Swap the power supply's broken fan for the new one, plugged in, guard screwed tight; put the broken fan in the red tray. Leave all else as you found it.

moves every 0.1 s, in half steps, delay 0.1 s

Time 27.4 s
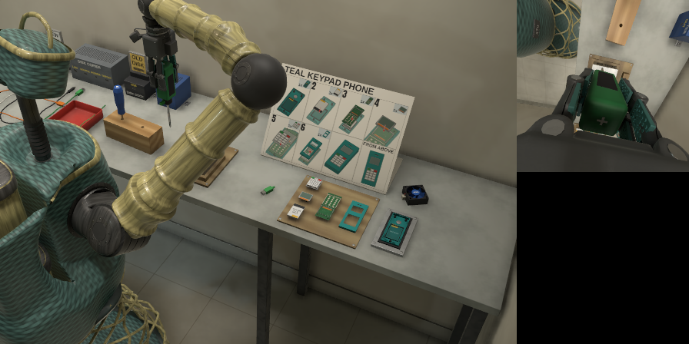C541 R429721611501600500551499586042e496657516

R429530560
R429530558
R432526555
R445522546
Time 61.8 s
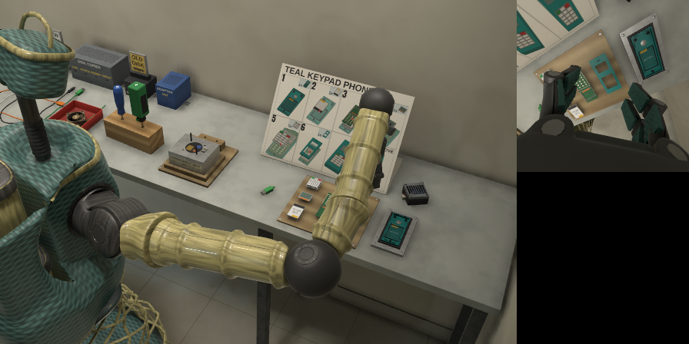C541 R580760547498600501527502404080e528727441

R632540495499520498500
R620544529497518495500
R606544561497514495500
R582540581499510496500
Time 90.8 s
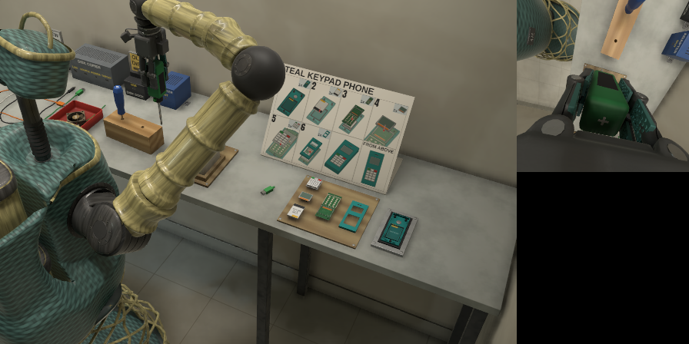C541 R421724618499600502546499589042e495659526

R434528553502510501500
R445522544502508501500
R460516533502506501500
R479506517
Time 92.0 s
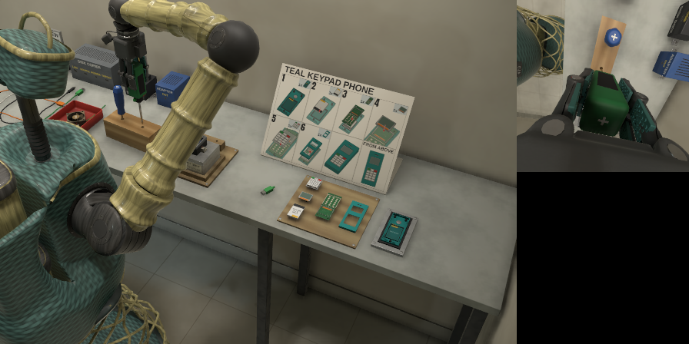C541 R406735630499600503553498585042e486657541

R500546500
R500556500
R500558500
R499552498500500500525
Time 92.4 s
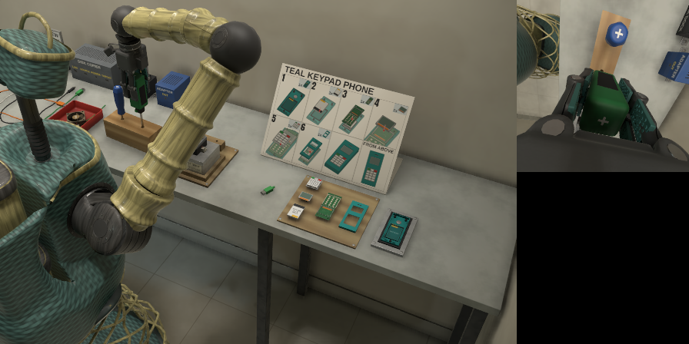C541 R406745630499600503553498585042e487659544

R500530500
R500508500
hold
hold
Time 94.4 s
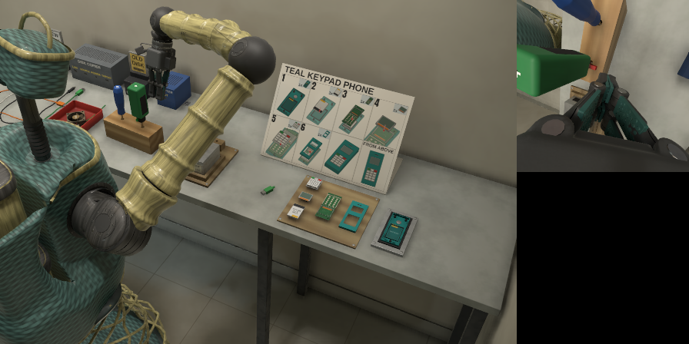C541 R419760643482594471550534580000e497680564

R490554483492500506500
R487526478
R487508478
R485500478
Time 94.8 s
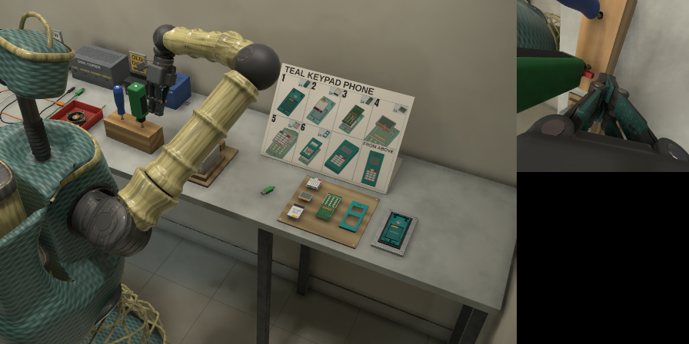C541 R417768639479592467548539579000e499684566

R487500480
R491500487
hold
R500498500
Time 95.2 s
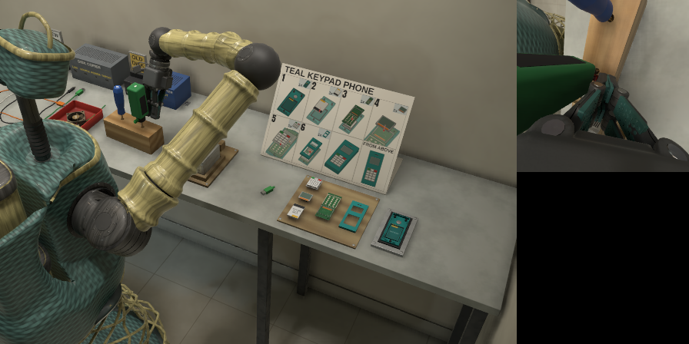C541 R415768636479592468549538579000e499683564

hold
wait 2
R512490524
R528476544501500498521
R527458546505500495500
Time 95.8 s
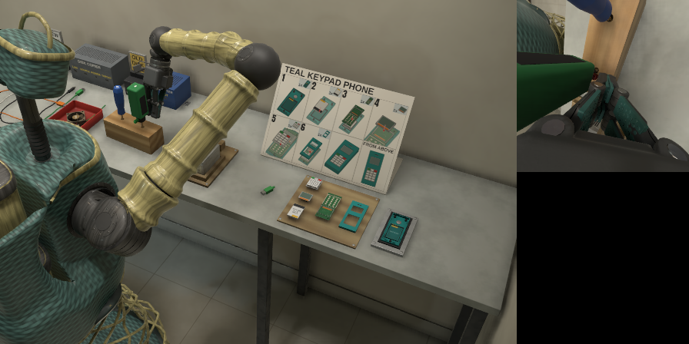C541 R416767638479592468548538579000e499684565

R520440534513500491540e482464483
R514428524520500489524e479452470
R511426521520500489536e478452465
R513426522520500489500
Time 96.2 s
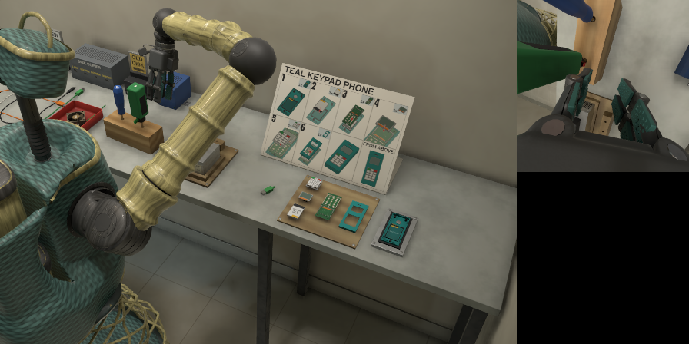C541 R422752646486596478551527582049e494675560

R513426522520500489538
R511424520520500487500
R511426520520500487530
R510434517517500490500
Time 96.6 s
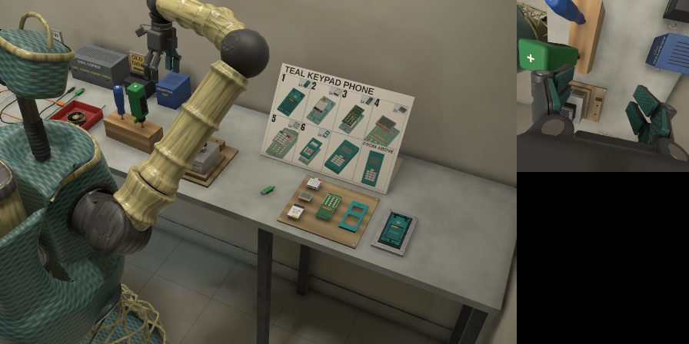C541 R425736651495600492552510585098e490666553

R509446515515500491500
R506470510
R499492502
hold
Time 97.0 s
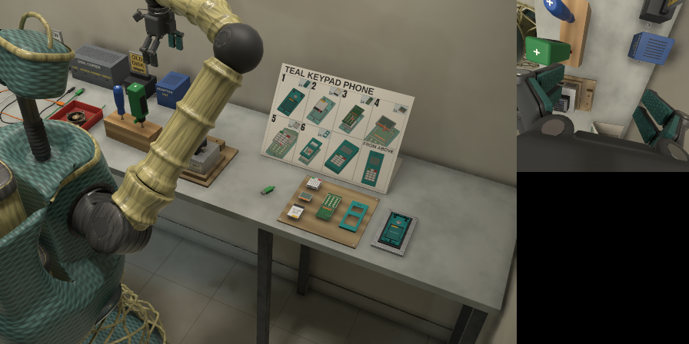C541 R426726653500600500553500585112e488663550

hold
hold
hold
hold
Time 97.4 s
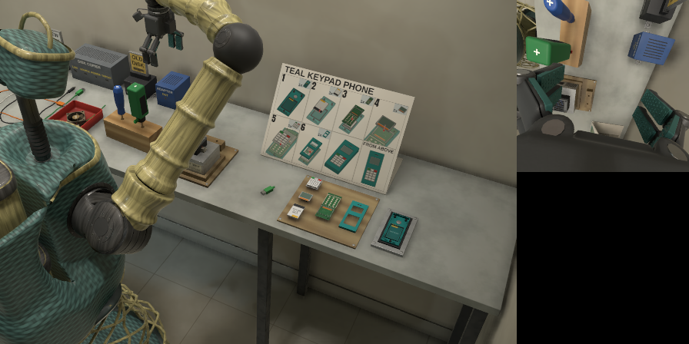C541 R426726653500600500553500585112e488663550

hold
hold
hold
hold
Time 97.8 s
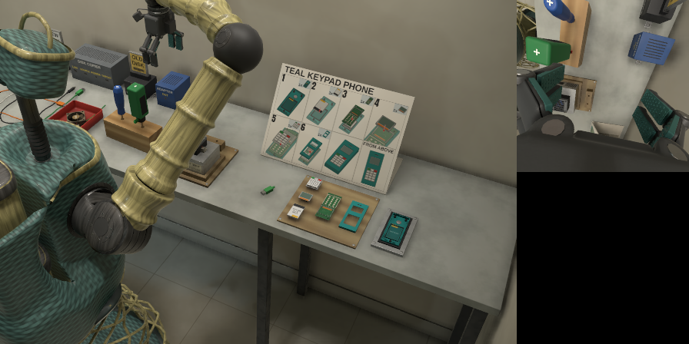C541 R426727653500600500553500585112e488663550

hold
hold
hold
hold
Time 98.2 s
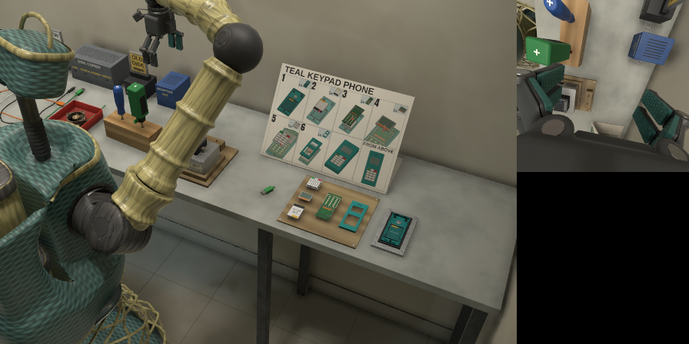C541 R426727653500600500553500585112e488663550

done
